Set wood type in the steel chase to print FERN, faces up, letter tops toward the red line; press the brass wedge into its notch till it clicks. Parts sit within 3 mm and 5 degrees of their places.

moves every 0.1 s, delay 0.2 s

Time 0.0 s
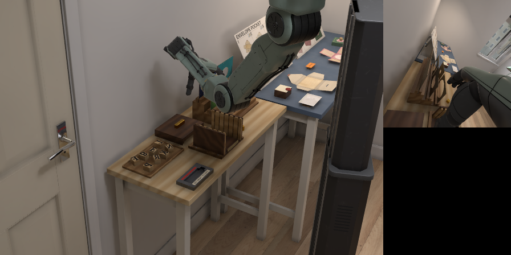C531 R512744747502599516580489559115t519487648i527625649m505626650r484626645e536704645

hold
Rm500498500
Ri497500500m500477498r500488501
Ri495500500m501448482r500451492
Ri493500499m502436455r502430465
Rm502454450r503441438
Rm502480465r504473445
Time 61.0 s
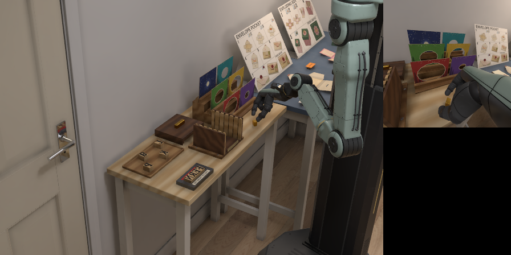C531 R570783758455588486471500596017t520531648i521582650m507553590r487548580e639756661

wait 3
R500502505
R500504511
R501509513
R501513512
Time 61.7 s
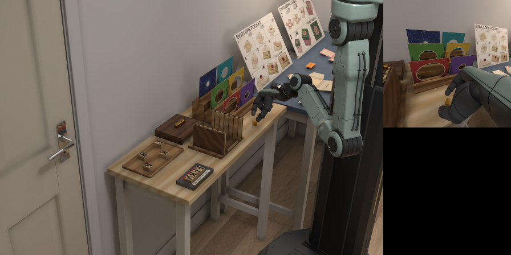C531 R570784760455588486471500596017t520531648i521582650m507553590r487548580e638756662

R500514508
R500513503501501500500
R500511501
R500508500
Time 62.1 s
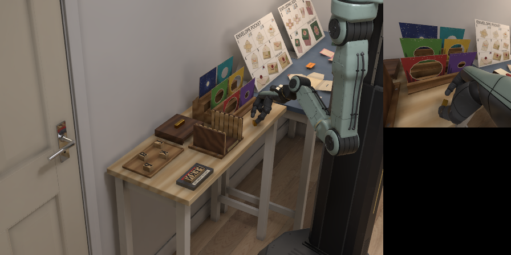C531 R571790764455588486471500596017t520531648i521582650m507553590r487548580e637757664

R500506500
R500504500
hold
hold
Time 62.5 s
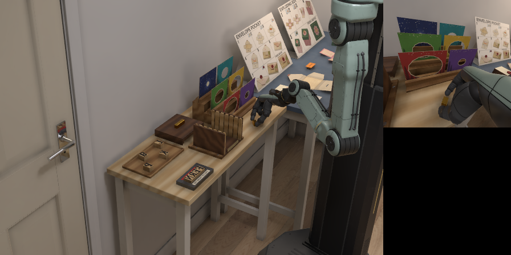C531 R570793764455588487471500596017t520531648i521582650m507553590r487548580e637756664

Rt500501500i500498500
Rt500504500i500495500
Ri500495500
Rt500504500i500495500
Rt500504500i501495500
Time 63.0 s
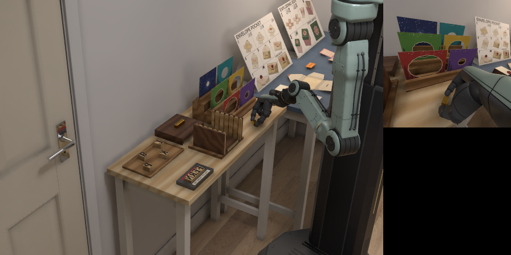C531 R570793764455588487471500596013t520534648i521578650m507552590r487548580e637756663

Ri501495500
Rt499503500i500495500
Rt499500500i500499500
Rt500503499i500495498m500500498r500500498
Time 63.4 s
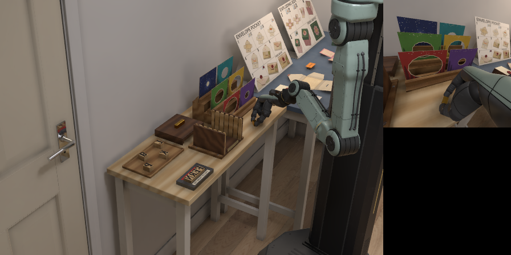C531 R570793764455588487471500596007t520537649i521573651m507552590r487548580e637756663

Rt501507498i501492497m501499496r500500496
R500499500i501493498
R500496500t501508498m500500496r500500496
R500491500m500500496r500500497
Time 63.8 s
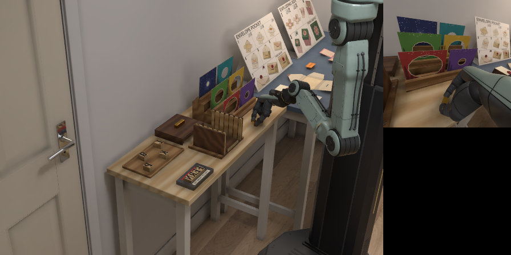C531 R570793764455588487471500596006t520537648i521572650m508552587r487548577e637756664

R500488500i501493498m500500496r500500497
R500486500m500500496r500501497
R500486500
R500489500m500500496r500501497
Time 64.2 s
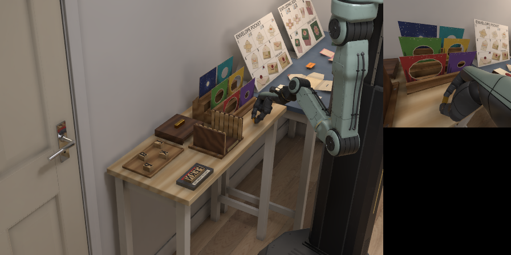C531 R571788764455588487472500596006t520537648i521572650m508552582r487548573e637757664

R500494500
Rm500500497r500501497
R500499500
Rm500501498r500501498
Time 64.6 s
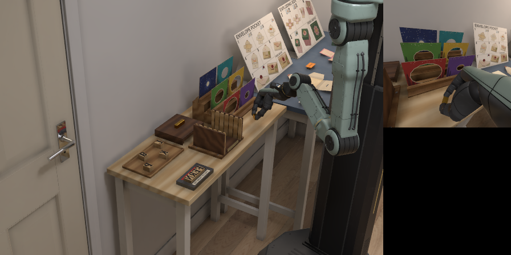C531 R571785764455588487471500596006t520537648i521572650m508552578r486550570e637757665

R500498500
R497489501m500501499r500502499
R493478502499499500500
R487467498499498500500
